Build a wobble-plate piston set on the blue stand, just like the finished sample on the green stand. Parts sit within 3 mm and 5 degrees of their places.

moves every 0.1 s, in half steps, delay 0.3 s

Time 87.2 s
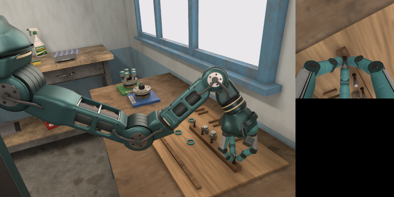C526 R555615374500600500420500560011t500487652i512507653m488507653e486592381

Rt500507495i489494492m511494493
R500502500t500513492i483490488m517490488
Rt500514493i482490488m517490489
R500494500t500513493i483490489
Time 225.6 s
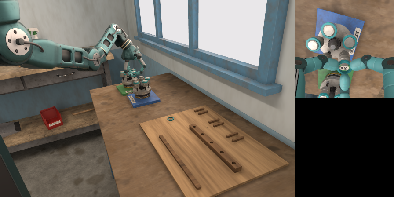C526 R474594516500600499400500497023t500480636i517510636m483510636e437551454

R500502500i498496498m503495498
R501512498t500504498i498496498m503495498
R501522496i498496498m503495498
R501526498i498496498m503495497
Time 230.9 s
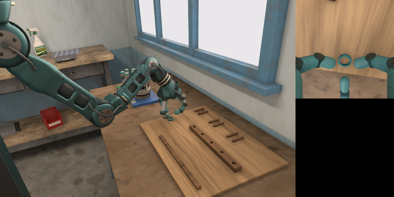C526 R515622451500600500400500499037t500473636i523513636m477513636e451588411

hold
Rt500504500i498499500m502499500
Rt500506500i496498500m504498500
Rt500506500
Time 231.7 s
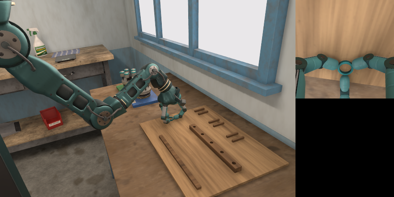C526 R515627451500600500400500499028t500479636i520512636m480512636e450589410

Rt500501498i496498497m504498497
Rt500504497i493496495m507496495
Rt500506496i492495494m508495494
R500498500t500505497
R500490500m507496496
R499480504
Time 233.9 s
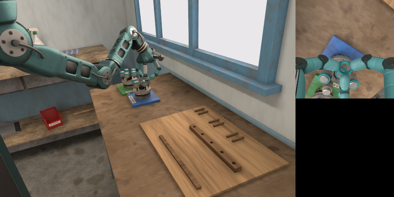C526 R492594501500600500407500462024t500480635i518510636m483510636e448566441

R475510555502490501500t500504498i493495496m507495496
R486524529502496501500i493495496
R495520511i493494495m507495495
Ri493494495m506495495
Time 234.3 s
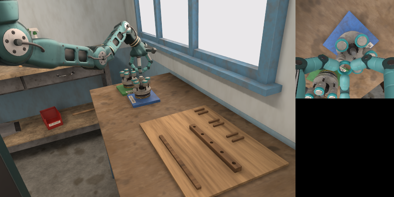C526 R484591520500600499412500452024t500480635i518510636m483510636e444550452

Ri494495495m506495495
Rt500505497i494495496m506495496
R500502500i494495496m506495496
R500512500i494494496m506495496
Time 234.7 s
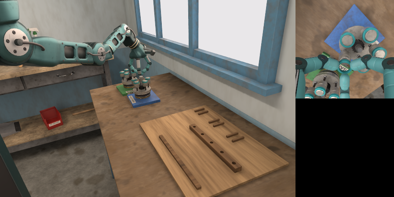C526 R482595523500600500413500451023t500480636i517510636m483510636e443547453

R500520500i494494496m506495496
R500526500i494494496m506495496
R500524500i494494496m506495496
R500516500i494494496m506495496
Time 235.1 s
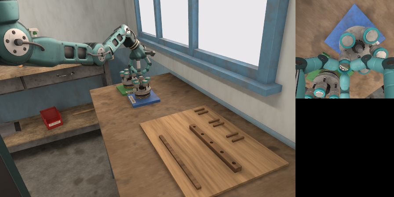C526 R482596523500600500413500451023t500480636i517510636m483510636e443547453

Ri494494496m506495496
Ri494494496m506495496
Ri494494496m506495496
Rt500504498i496495497m504496497
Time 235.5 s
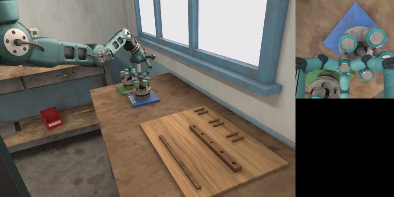C526 R483600523500600500413500451023t500480636i517510636m483510636e443548453

R500502500500498500500t500501499i498498499m502499499
Rt500499500i501500500m499500500
Rt500498500i501501500m499501500
Rt500498500i502501500m498501500
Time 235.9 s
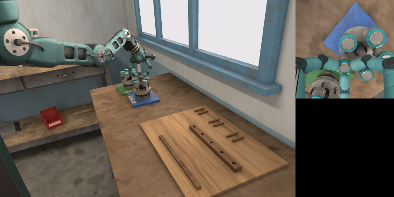C526 R482600523500600500413500451023t500480636i517510636m483510636e443548453

R500498500500502500500t500497500i503502500m497502500
R500494500t500494500i505503500m494503500
R501486498t500490501i510506502m490506502
R500474494t500488507i513508510m486508510
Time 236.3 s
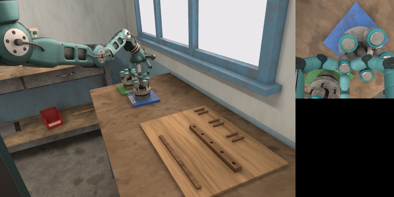C526 R482600523500600500413500451027t500478636i519511636m482510636e443548453

R500452484t500485515i514508515m489506513
R501432473500502500500
R502418468t500494507i505503506m494503507
R500414469498502501500t500498502
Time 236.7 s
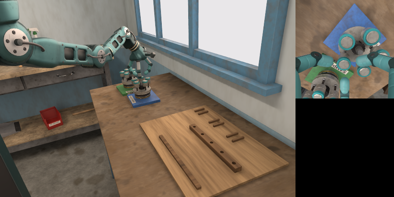C526 R482596522500600500413500451052t500466640i530517642m470517642e443549453

R499430473498502501500
R500454477t500500499
R502478486500502500500t500499500
hold
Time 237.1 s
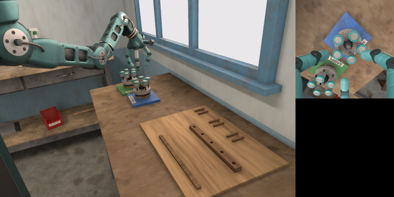C526 R482579515500600500412500453069t500457651i537522651m463522651e444550452

hold
hold
hold
hold
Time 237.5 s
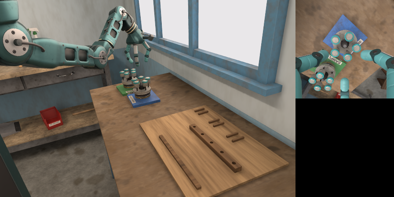C526 R482575513500600500411500454070t500456651i537522651m462522651e444550452

hold
hold
hold
hold
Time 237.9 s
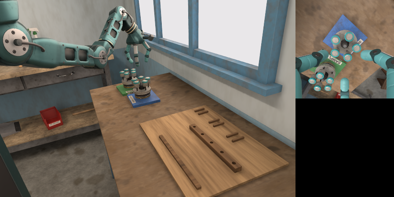C526 R482575513500600500411500454071t500456651i537522651m462522651e444549452

hold
hold
hold
hold
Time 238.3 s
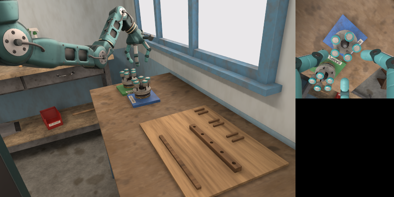C526 R482575513500600500411500454071t500456651i537522651m462522651e444549452

done
